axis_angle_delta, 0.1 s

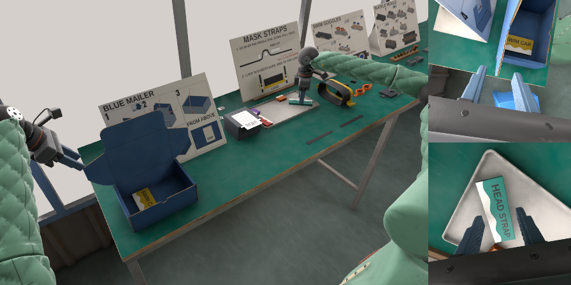R 785 -507 35, 0 0 -100, -65 76 0, 50. L 801 496 229, -5 -51 -86, -100 10 0, 40. Base. Camera 79 538 782, 62 -45 -64, -62 -79 -4

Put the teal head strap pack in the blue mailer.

right position: 0.0 0.0 -1.8; rotation: 0.97 -0.07 -0.22 0.2
left position: 0.0 0.1 0.0
base: 0.0 0.0 0.0
